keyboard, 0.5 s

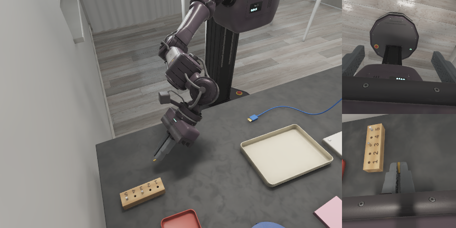R -70 472 326, -62 67 -41, -42 17 89, 4. L 430 212 828, 0 100 0, -89 0 -45, 110. Camera 525, -6 70 71, 100 8 0

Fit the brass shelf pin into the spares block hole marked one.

R> a3 r23 s7 k6 e13 l14 x4
